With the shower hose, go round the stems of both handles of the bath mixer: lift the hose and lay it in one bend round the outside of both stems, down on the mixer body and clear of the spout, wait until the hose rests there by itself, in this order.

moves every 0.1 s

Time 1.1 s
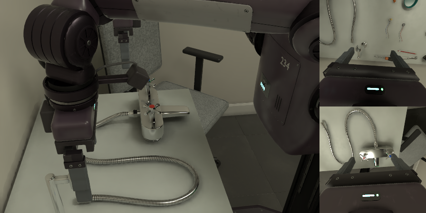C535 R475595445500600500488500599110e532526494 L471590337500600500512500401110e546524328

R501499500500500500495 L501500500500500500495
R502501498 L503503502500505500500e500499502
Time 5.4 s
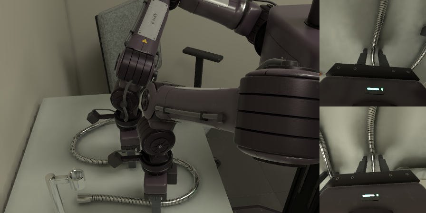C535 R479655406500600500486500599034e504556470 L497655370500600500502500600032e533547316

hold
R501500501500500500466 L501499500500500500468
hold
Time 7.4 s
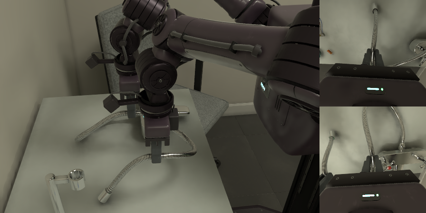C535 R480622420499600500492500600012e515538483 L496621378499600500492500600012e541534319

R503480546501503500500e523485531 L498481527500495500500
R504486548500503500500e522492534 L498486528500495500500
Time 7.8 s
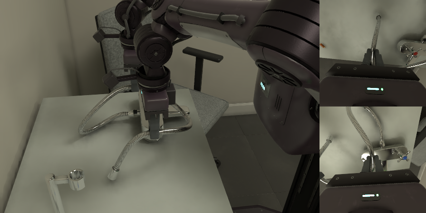C535 R481616441499600500497500600012e525535499 L495616390500600499484501599012e538531328

R504495550501503500500e520505531 L498496529500495500500
R505498550501503500500e524501526 L498499528500496501500
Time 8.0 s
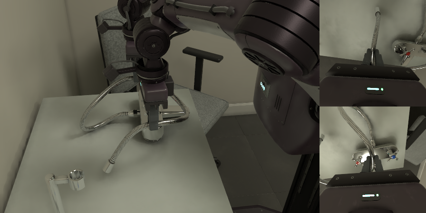C535 R482616453499600500499500600012e530536507 L494616397500600499480501598012e536531334

R504500549501503500500e524502525 L498501528501496501500
R504502549501503500500e520509525 L499503528501495500500
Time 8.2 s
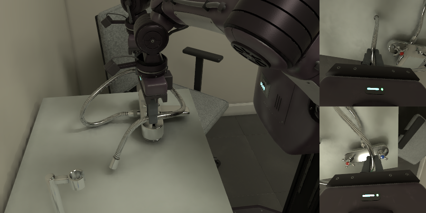C535 R483616464499600500501500600012e536537513 L494616403500600499477501597012e534531339

R504505549501503500500e517514524 L498505527500496500500
R504507545501503500500e516515522 L498507525500497501500
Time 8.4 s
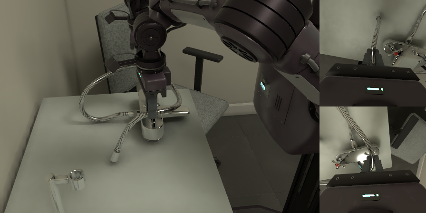C535 R483618475499600500504500600012e541540519 L493618410500600499474501597012e531532345

R504507539e514513517 L499508522500497501500
R503505529501501500500e510508511 L500506516501497500500
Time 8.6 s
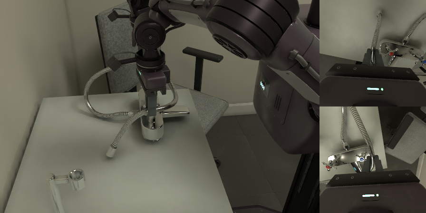C535 R484620483499600500505500600012e545543524 L493620415500600499472501596012e530534349

R502503517e505504505 L500504510
R501501507501501500500e501501501 L500502504
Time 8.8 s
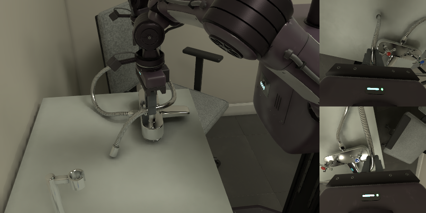C535 R484620486499600500505500600012e546545525 L492620417500600500471500596012e529535351

Re499499499
hold
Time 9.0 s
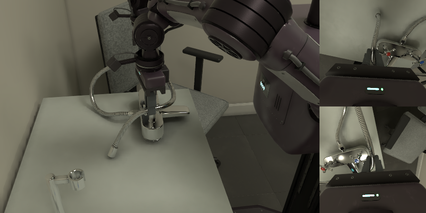C535 R484620486500600500506500600012e547545525 L492620417500600500471500596012e529535352

hold
hold
hold
